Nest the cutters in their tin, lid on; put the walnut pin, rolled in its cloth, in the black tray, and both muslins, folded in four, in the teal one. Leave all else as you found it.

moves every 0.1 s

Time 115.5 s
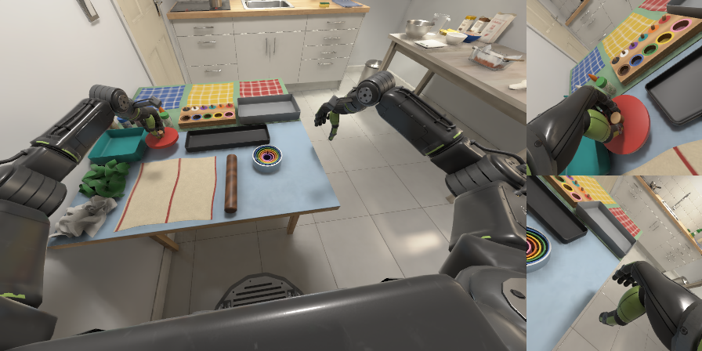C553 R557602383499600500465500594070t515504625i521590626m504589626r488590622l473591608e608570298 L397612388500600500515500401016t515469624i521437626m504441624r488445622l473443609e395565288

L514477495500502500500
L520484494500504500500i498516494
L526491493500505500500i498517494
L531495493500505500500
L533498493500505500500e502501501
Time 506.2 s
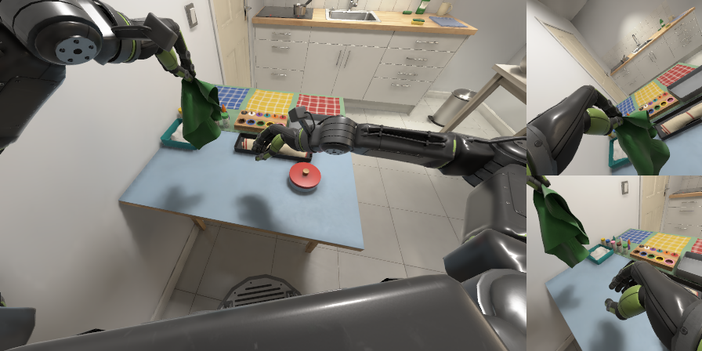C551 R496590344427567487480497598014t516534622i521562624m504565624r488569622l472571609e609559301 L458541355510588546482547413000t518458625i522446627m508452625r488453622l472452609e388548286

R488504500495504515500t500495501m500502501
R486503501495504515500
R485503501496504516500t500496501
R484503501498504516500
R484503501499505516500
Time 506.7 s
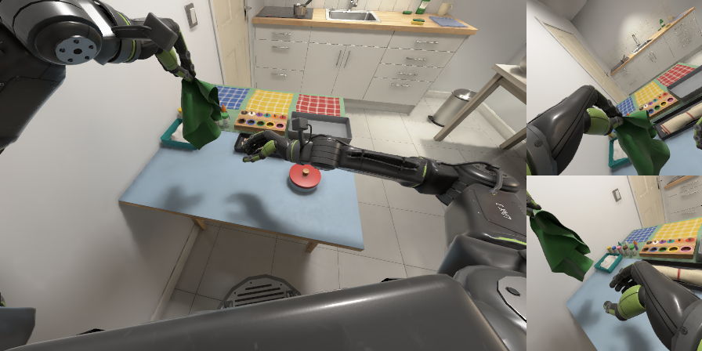C551 R487591345410542490488499599028t515525624i521568625m504568626r488569622l472571609e606574300 L458541355509588546482547413000t518458625i522446627m508452625r488453622l472452609e388548286

R483502501499505517500
R483502502500505517500
R482502503500505516500
R482502502500505516500e472546482
R482501502500505517500e468547478
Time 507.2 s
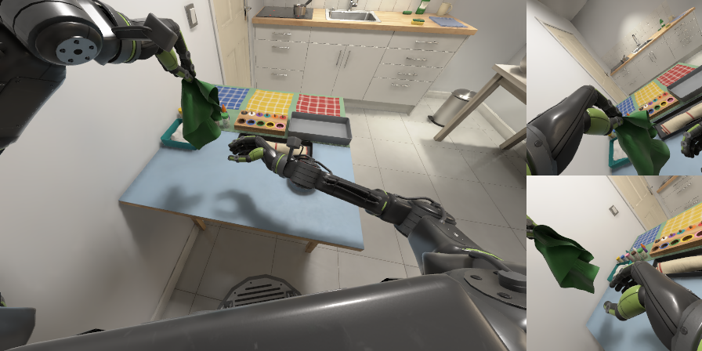C551 R477592347401512498497497600028t515525624i521568625m504569626r488569622l472571609e594599293 L458541355510588546482547413000t518458625i522446627m508452625r488453622l472452609e388548286

R482501502500506517500e463546474
R481502502499506516500e458544471
R482502502499505516500
R484502502500505515500
R486501501500504513500
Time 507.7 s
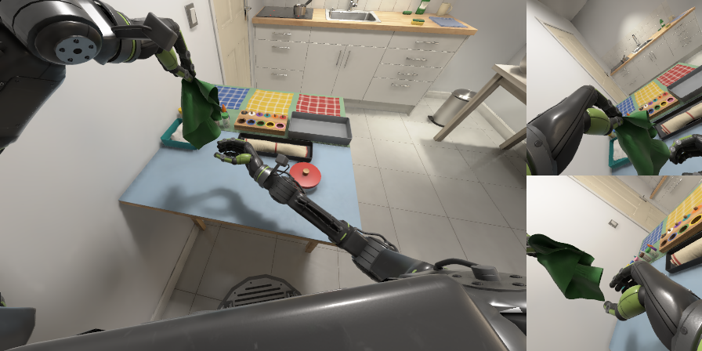C551 R468592349402483507507498600028t515525624i521568625m504569626r488569622l472571609e572621277 L458541355510588546482547413000t518458625i522446627m508452625r488453622l472452609e388548286

R489500501500503510500
R491500501500503508500
R494500500500502506500
R497500500500501504500
hold
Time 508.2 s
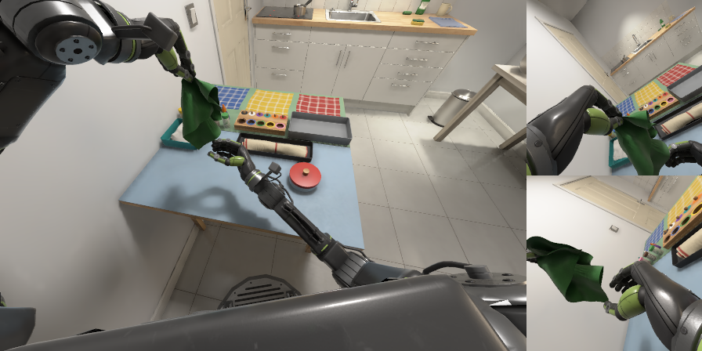C553 R464594343405471509510499600028t515525624i521568625m504569626r488569622l472571609e559627263 L458542349509588546483547413000t518458625i522446627m508452625r488453622l472452609e388549279

hold
hold
R499498499
R497498499500500501500
R495497499500500503500
R494497499500501503500
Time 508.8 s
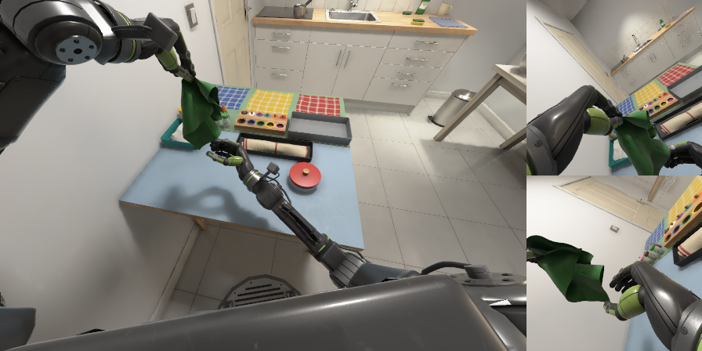C551 R463592350405469510511500599028t515525624i521568625m504569626r488569622l472571609e556626268 L458541356510588546482547413000t518458625i522446627m508452625r488453622l472452609e388548286

R491496499501501504500
R489496499501500505500
R488496499500500505500
R489496499500500505500
R491496499501500504500
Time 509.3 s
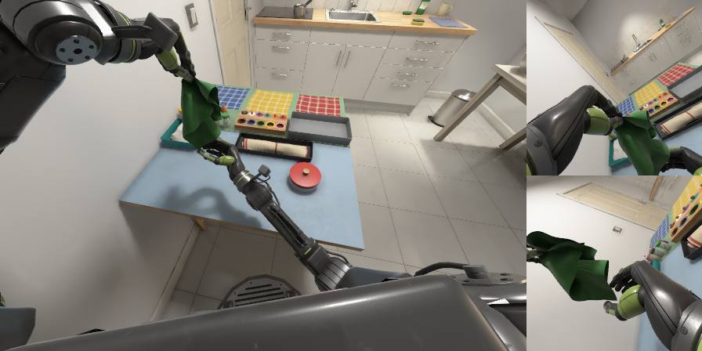C553 R457591343408462510511500599028t515525624i521568625m504569626r488569622l472571609e546628259 L458543349509588546483547413000t518458625i522446627m508452625r488453622l472452609e388549279

R493497499500500503500
R495498500500500502500
R497498500
hold
hold
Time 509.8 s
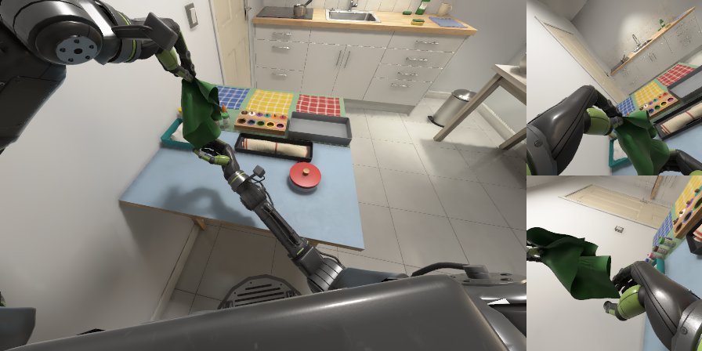C553 R453590344409459510511500599028t515525624i521568625m504569626r488569622l472571609e542627259 L458543349509588546483547413000t518458625i522446627m508452625r488453622l472452609e388549279

hold
Rt500506500i500496501m500494500r500494500l500495500
hold
R501499500500500501500i500495500m500494500r500494500l500495500
Rt500505500i500493500m500494500r500494500l500494500
Rt500504500i500493500m500494500r500494500l500494500
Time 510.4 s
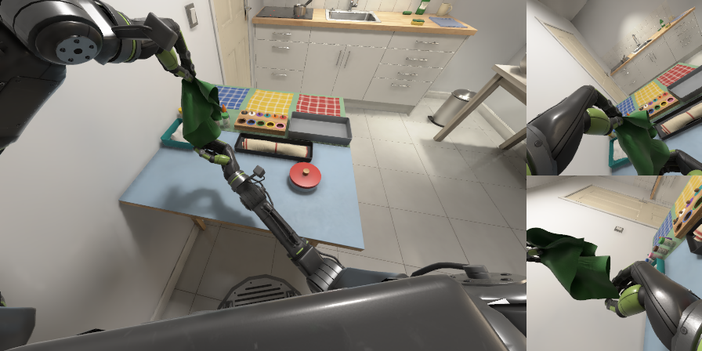C553 R453591344410458510511500599013t515532625i521561626m504560626r487560622l472563609e541627259 L458542349509588546483547413000t518458625i522446627m508452625r488453622l472452609e388549279

R502498499t500504500i500494500m500494500r500494500l500494500
Rt500505500i500493499m500494499r500494500l500494500
R501499499t500505500i500493500m500494500r500494500l500494500
Rt500505500i500494500m500494500r500494499l500494500
Rt500505500i500493499m500495500r500494499l500494500
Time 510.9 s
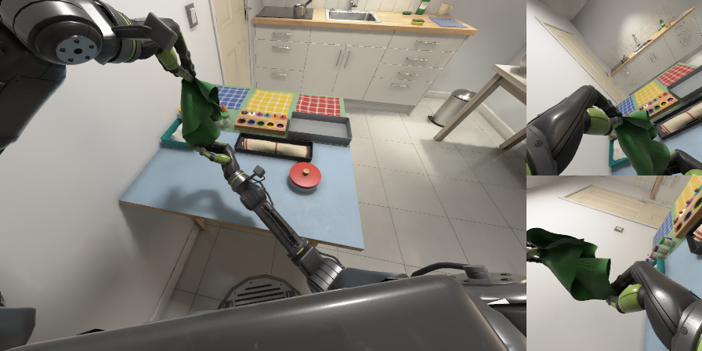C553 R453590344410458510511500599000t515538625i521553626m504551626r487551622l472554610e541627259 L458543349509588546483547413000t518458625i522446627m508452625r488453622l472452609e388549279

Rt500506500i500493498m500494499r500495500l500494500
Rt500508499i500494498
Rt501512496i499492497m500496498
Rt503527489i498484494m501493496
Rt505540479i497477489m501489494
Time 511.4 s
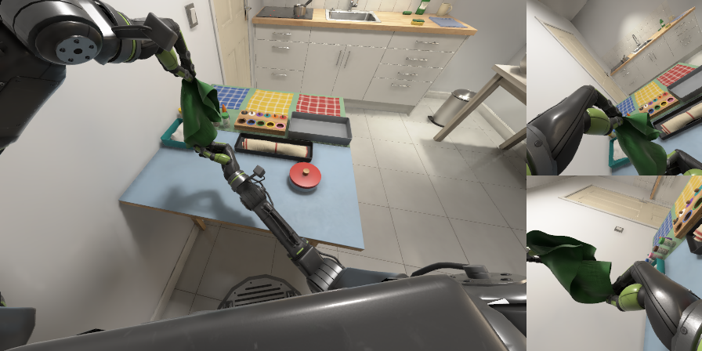C553 R453590344410458510511500599000t515537626i521551626m504548626r487547622l472549610e542627259 L458543349509588546483547413000t518458625i522446627m508452625r488453622l472452609e388549279

Rt506544476i498475488m501489494
Rt506543476m500489493
R501498501m497489493
Ri497476488
R501498501e503499505
